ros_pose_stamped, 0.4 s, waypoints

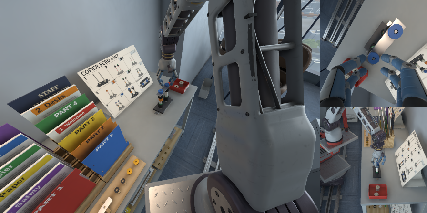R 884 45 152, 1 0 -100, 2 100 0, 34, tips 18 -25 146, 18 25 146, -18 25 147, -18 -25 146. Head -9 47. Camera 307 177 574, 67 -11 -73, -16 -99 0
pose: {position: {x: 0.8843, y: 0.0449, z: 0.1523}, orientation: {x: 0.010, y: 1.000, z: 0.000, w: 0.003}}
gripper: {position: 0.0342}
thumb: {thumb_x: 0.0181, thumb_y: -0.0249, thumb_z: 0.1463}
index: {index_x: 0.0184, index_y: 0.0253, index_z: 0.1460}
middle: {middle_x: -0.0184, middle_y: 0.0249, middle_z: 0.1465}
ring: {ring_x: -0.0184, ring_y: -0.0247, ring_z: 0.1465}
head: {pan: -0.162, tilt: 0.825}

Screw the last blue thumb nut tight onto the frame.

pose: {position: {x: 0.8833, y: 0.0524, z: 0.1517}, orientation: {x: -0.196, y: 0.981, z: 0.000, w: 0.007}}
gripper: {position: 0.0203}
thumb: {thumb_x: 0.0181, thumb_y: -0.0180, thumb_z: 0.1463}
index: {index_x: 0.0184, index_y: 0.0186, index_z: 0.1460}
middle: {middle_x: -0.0184, middle_y: 0.0166, middle_z: 0.1465}
ring: {ring_x: -0.0184, ring_y: -0.0165, ring_z: 0.1465}
head: {pan: -0.164, tilt: 0.824}
